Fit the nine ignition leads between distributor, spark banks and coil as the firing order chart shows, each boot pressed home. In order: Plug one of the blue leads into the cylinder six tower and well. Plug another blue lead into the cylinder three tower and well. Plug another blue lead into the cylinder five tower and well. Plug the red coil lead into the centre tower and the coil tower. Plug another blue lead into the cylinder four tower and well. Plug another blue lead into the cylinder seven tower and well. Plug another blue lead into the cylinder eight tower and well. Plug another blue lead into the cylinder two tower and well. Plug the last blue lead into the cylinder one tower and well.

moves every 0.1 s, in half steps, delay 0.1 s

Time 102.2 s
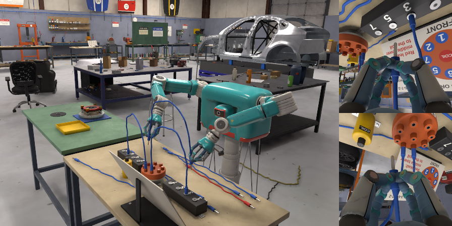C516 R476644627472577443547459422006t500495619i504500620m500514621r483500621e485585731 L529650570438577487564541435005t500503619i506500620m500484622r485500622e630576567

R488568446488530498500m497470477r536498471 L448574504504470512500i469500471
R485556466492524498500m497470477r535498471 L466558493504476508500
R483544480494516500500m497470477r535498472 L480544491502482504500
R490524492498510500500t500517487i472500475m497472480r533498475 L490522492500490502500t500486489i474500478m499529479r529500479
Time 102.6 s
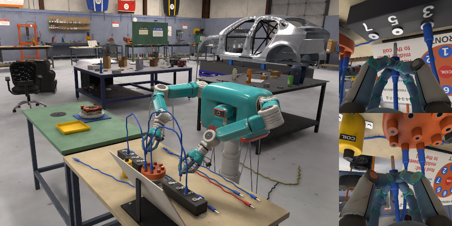C516 R473658617462573444530452417005t500495619i504500620m500514621r483500621e489598717 L519665570436574477573548450005t500503619i506500620m500484622r485500622e617591567

Rt500512492i479500483m496480487r527497483 L498506498500496502500t500489492i478500483m499525484r525500484
Rm496480487r527497482
Rm496480487r527497482
Rm496480487r527497481
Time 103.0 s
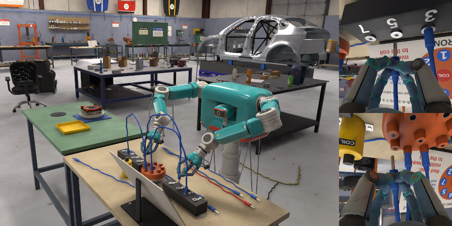C516 R472660616460573445527452417006t500494619i505500620m500514621r482500622e490601715 L518667569436573475574549453006t500503619i506500620m500484622r485500622e616595568

Rm496480487r528497481
Rm495480487r528497481
Rm495480487r528496481
Rm495480487r528496481
R500500500498500498500m495480487r528496481 L500502500
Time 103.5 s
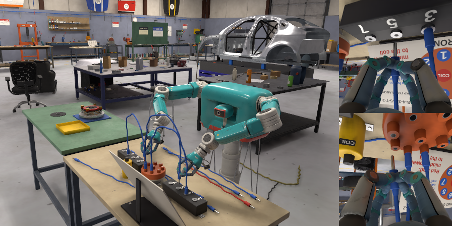C516 R472660616460573445527452417006t500494619i505500620m500514621r483500622e490601715 L518667569436573475574549453006t500503619i506500620m500484622r485500622e616595568

R500506498496500494500m495480487r528496481 L496510496500500498500
R498510496494500492500m495480487r528496481 L496514496
R498510494494500492500m494480487r528496481 L496512498500500498500
R500510496496500492500m494480487r528496481 L498508500500500498500
